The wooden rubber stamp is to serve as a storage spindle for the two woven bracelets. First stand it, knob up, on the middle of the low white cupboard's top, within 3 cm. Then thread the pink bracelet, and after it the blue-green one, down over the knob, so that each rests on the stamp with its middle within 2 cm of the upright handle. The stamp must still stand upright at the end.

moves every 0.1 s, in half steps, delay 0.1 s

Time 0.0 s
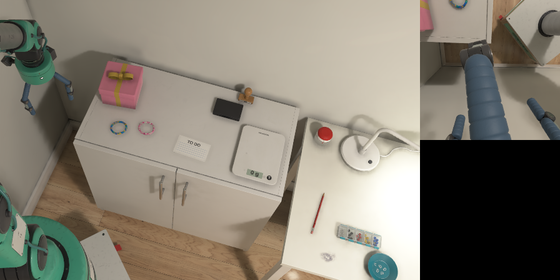C562 R399806449500600500550500413128e405644356

hold
R519502505
R547506512502498499500
R577510519502496496500
R596512524504494495496
R606512525504494495500
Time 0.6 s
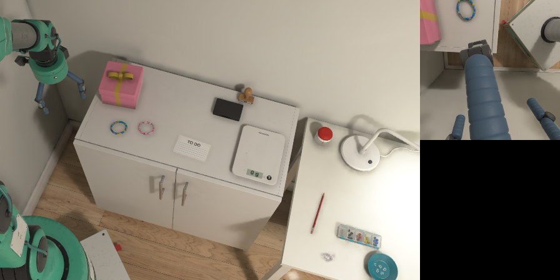C562 R411808452501600501552500414125e408645358

R611512527504496495492
R610514528504496495500
R609514526503496493492
R609514526503496493500
R610514528503496493492
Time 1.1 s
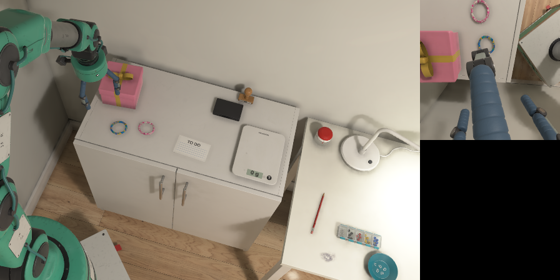C562 R440811459503600504555502417108e418649365

R611514527503496493500
R611512527503496493492
R609514526503496493500
R610514528503496493493
R610514528503496493500
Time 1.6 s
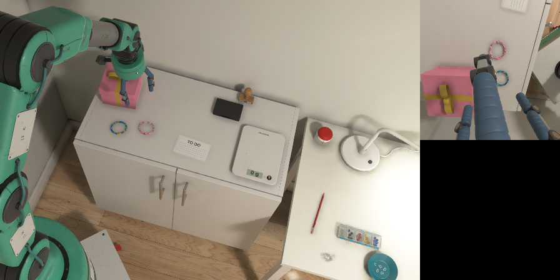C562 R470815467506600507558502419090e430654374

R610512528504496495492
R610514528504496495500
R610514528503496493492
R609514526503496493500
R607516527503496493492
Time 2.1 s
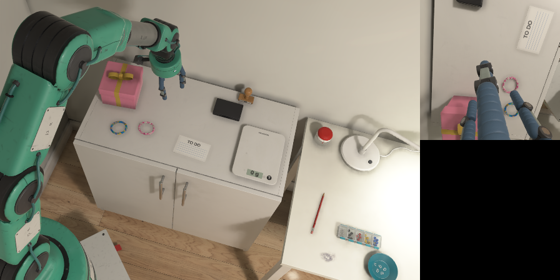C562 R499819475509599509562502421071e444662382

R609516526503496493500
R608518529503496493493
R608518529506496494500
R610520528506496494493
R608522529503494493500
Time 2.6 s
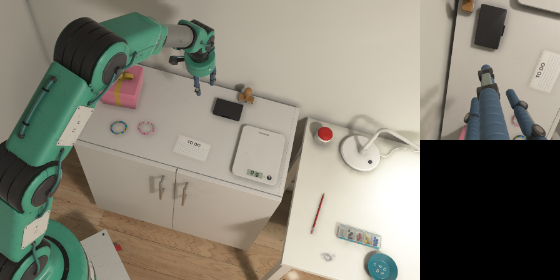C562 R528824482512598513565502424053e459673389

R606524530503494493500
R606526530503496493500
R606528530503496493500
R601534528503496493500
R592538529503496493500
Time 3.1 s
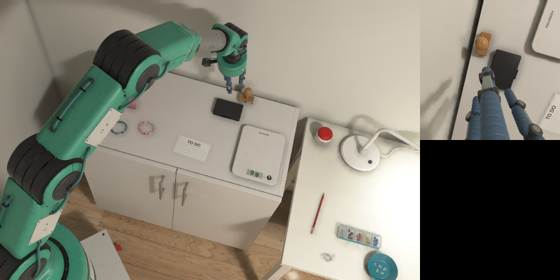C562 R557831490515598515568501427050e475688396

R574540523506496494500
R549540520506496494500
R528528511
hold
R501502502501500497500
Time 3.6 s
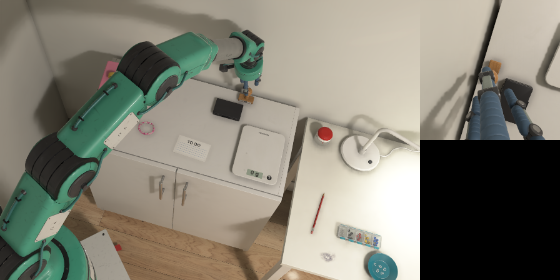C562 R571841495517597518570501429049e485702401

hold
hold
R502498496501506506500
R509498495505516516500
R516502492507522524500
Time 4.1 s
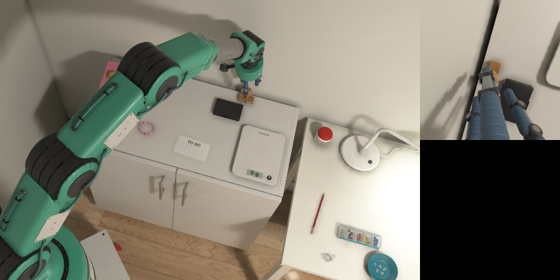C562 R572840495516597518568503427049e486702401

R518506491506524526500
R515514494504526526500
R507524500504524526500
R499530505504524526500
R496530505503524524500
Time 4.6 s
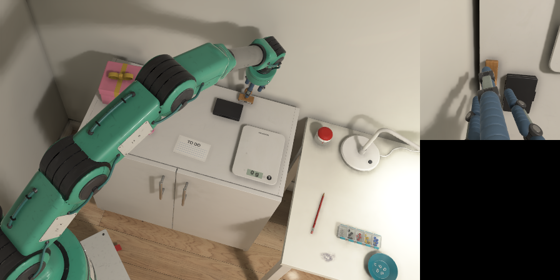C562 R575844494497598521547520414049e495711400

R495528508502520520500
R494524506501512513500
R498522504
R498520504
R499514505
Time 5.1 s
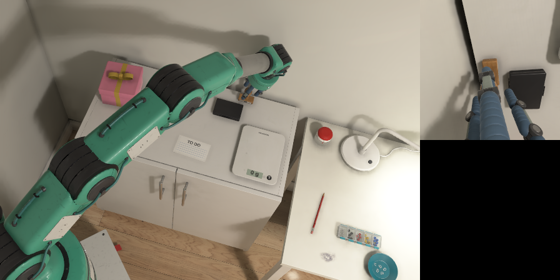C562 R574852495487597522532525409049e500721401

R498510504
R498508501
hold
hold
R498498501500500500460
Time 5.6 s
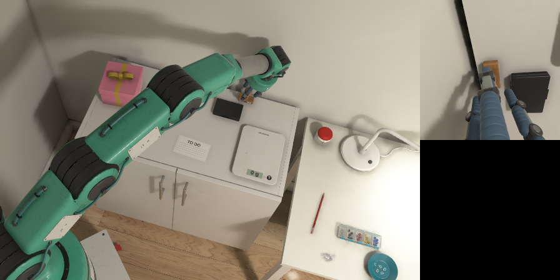C562 R574854496487597522533525409050e501723402

R500500500500500500460
R500502500500500500460
hold
R500498500500500500460
R500498500500500500470
hold
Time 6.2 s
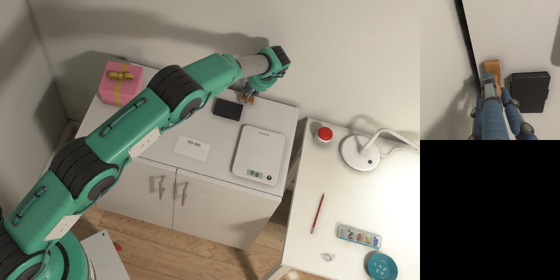C562 R574854496487597522533525409029e501723402

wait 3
R489476493
R473454486
R447448474
R424466462
R408482452
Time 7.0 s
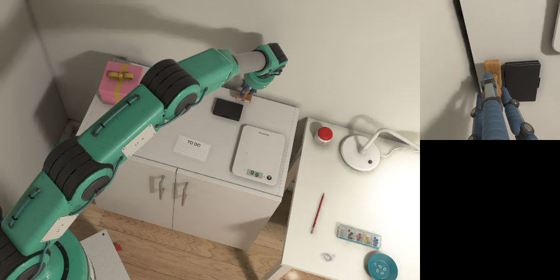C562 R568847493488597523533526409029e496713399

R406486452
R405496450
R406498452
R406502452
R407506453
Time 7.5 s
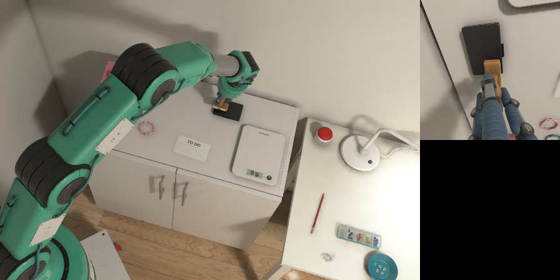C562 R543844480488597523533526409029e483692392

R415510455
R428516461
R443528471
R463532480
R481532488
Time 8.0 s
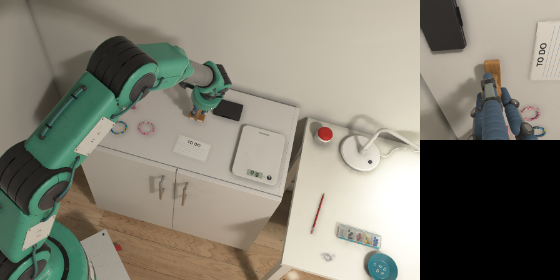C562 R522848469488597523533525409029e473683387

R493526497500500500540
R500514500500500500540
R500504500500500500540
R500498500500500500540
R500500500500500500524
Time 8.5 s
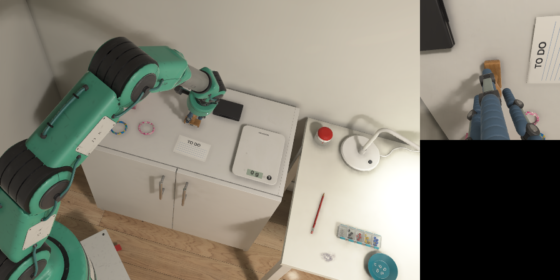C562 R519854467487597522533525409054e474685389

hold
hold
hold
hold
R499498498
hold
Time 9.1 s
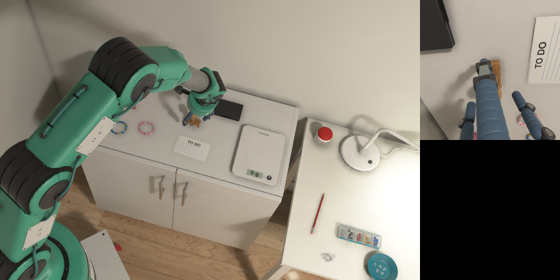C562 R519854467487597522533525409078e474685389

hold
hold
R501476495
R498450489
R478436483497500499500
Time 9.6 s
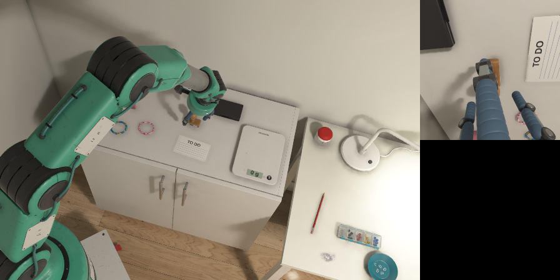C562 R519851466487597522533525409078e473684388

R448442480493500497500
R423462483491500496500
R408484487490500494500
R405504489488500496500
R403508490488500496500
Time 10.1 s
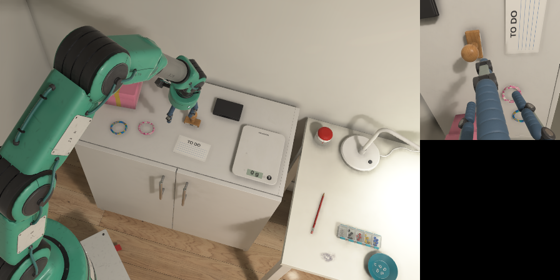C562 R502841462491598516533518407078e460672383

R405516489488500496500
R409528489488500496500
R425540491490500494500
R443548494490500494500
R465548495488500496500
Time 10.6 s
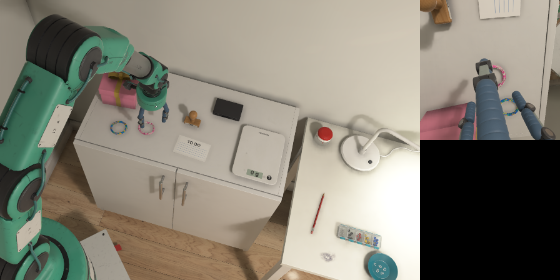C562 R479848459497600506534506406078e447670388

R484542496491500496500
R495524499495500499500
R500508500
hold
Re501492506
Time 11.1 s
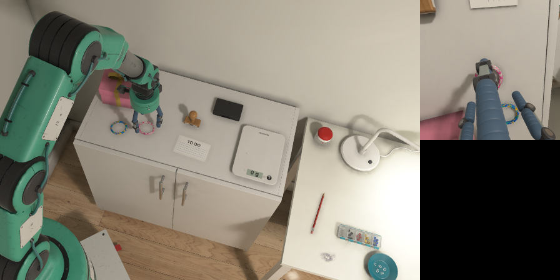C562 R476856458500600500534500406078e446675395

hold
hold
R499524498
R499546498
R499552498
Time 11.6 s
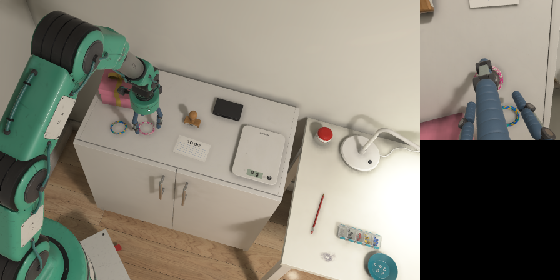C562 R475859458499600500534500406078e446676396

R500536500
R500520500
hold
hold
R500504500500500500474
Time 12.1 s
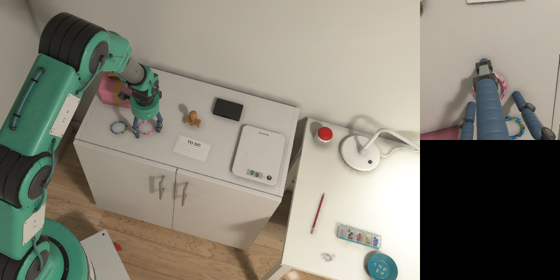C562 R475865458500600500534500406079e448681400

hold
hold
hold
hold
hold
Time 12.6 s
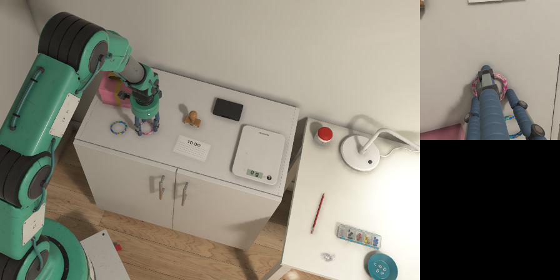C562 R475865459500600500534500406054e448681400

hold
hold
R500484496
R502460496
R510430501501500497500
R522414506498502497500
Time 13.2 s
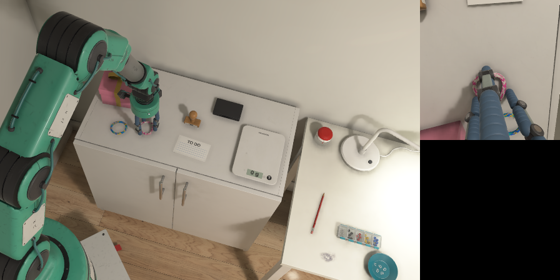C562 R476861458500600500534500406052e447678398

R542414508498504497500
R559424509498504497500
R575442513497504495500
R586458516497504495500
R594476516499504494500
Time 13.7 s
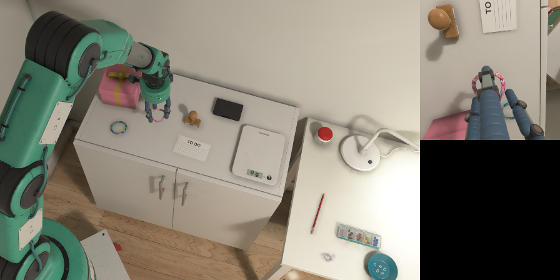C562 R488841461504600499531498405052e447669389

R598488516499504494500
R591496516499504494500
R584502515499504494500
R565508512499504494500
R545512508500504496500
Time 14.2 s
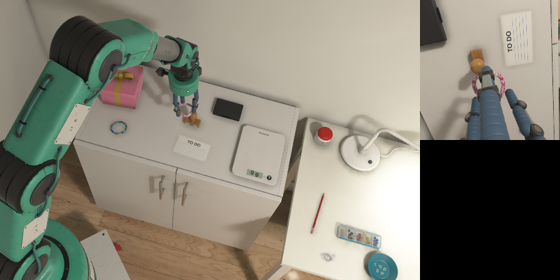C562 R513838465508600498527496404052e458674391

R521510504
R507502500501500497500
hold
hold
hold
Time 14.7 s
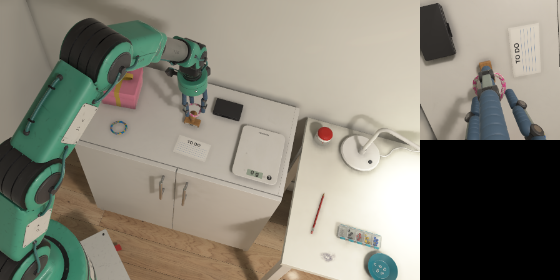C562 R519839466510600497525495403052e461677393

R498518501
R498536501
R500550500
R500552500
R499556498
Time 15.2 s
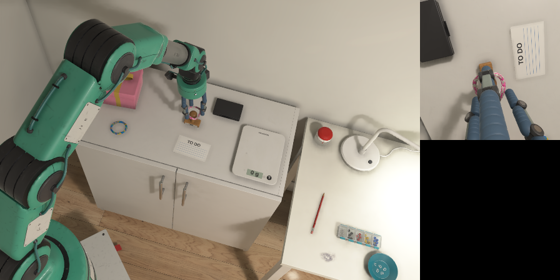C562 R519846467510599497525495403052e462680395

R500554500
R500548500
R500538500
R499524498
R499512498502500499525
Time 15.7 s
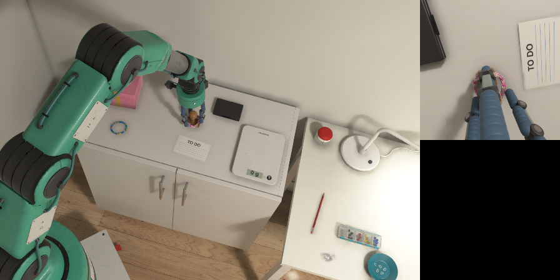C562 R519860467510599497525495403052e466688400

hold
hold
R501498502
hold
hold
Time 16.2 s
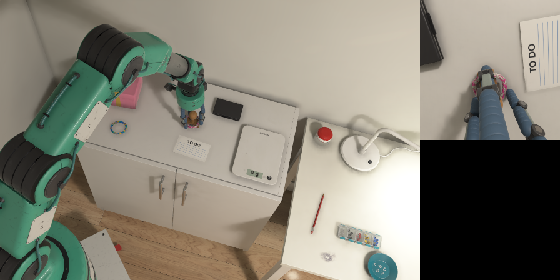C562 R519861466510599498525495403062e466689401

hold
hold
hold
R497468499
R490438499
R464424491
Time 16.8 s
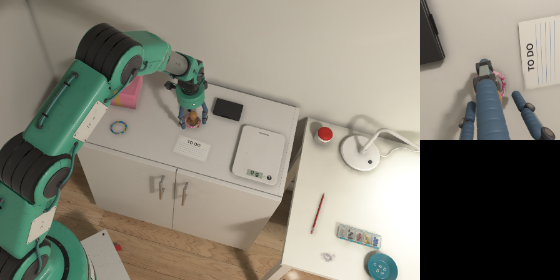C562 R519857467510599498525495403078e465688400

R437438480498500501500
R411458472499500503500
R398476470500500504500
R393490473500500507500
R390494475500500507500
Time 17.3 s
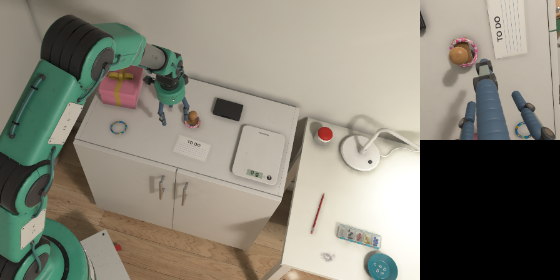C562 R498845460509600498525496403078e452673391

R388500481
R386502489501500506500
R385508494500500507500
R389514497500500507500
R394526503501500506500
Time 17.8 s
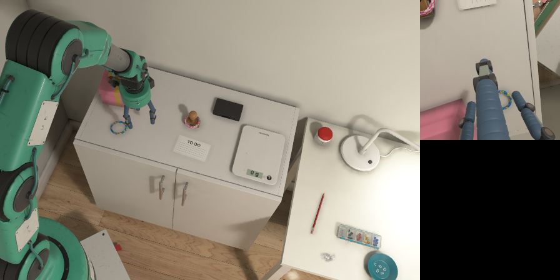C562 R468845456505600499526498403078e438667388

R408536506501500506500
R436544506501500506500
R465544507501500506500
R487528505501500506500
R495510503
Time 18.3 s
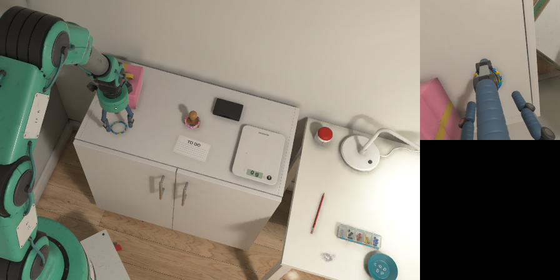C562 R450855457501600499526499403078e431671394

hold
hold
R500524500
R499548498
R497552499
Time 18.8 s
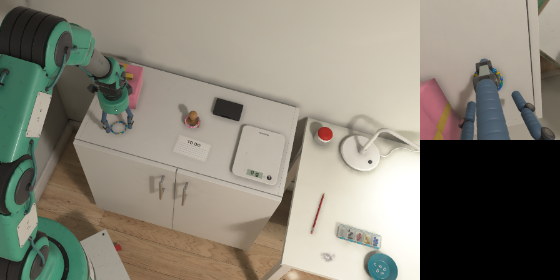C562 R450859457500600500526500403078e432673396

R497536499
R499520498
hold
hold
R500502500500500500475
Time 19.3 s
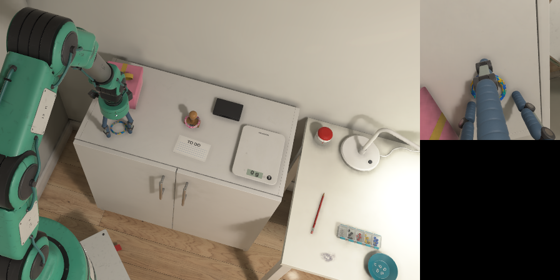C562 R449865457500600500525500403078e433678400

hold
hold
hold
hold
hold
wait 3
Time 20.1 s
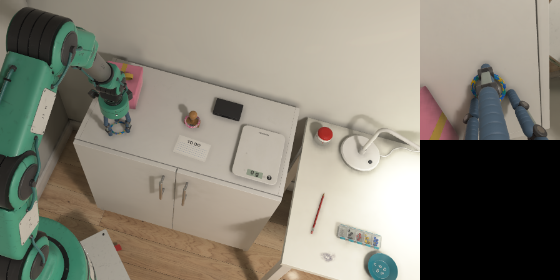C562 R449865457500600500525500403054e433678400

hold
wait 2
R499482498
R503456498
R517428501
R533418504499500498500
